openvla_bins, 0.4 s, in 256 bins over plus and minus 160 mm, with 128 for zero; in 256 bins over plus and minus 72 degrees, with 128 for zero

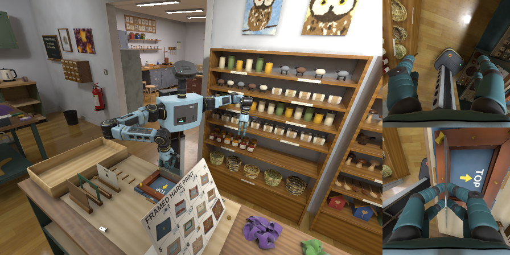R -128 220 1027, 8 80 60, -52 55 -66, 0, tips 19 -6 130, 19 6 131, -19 6 130, -19 -7 130. L 378 20 1342, -4 91 42, -26 40 -88, 112, tips 19 66 131, 19 -66 131, -19 -66 131, -19 66 131. Base. Camera 787, 4 -91 -42

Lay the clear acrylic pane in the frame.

117 144 114 149 134 116 0 128 128 128 128 128 128 128 128 128 128 128 128 128 128 128 128 128 128 255 128 128 128 128 128 128 128 128 128 128 128 128 128 128 128
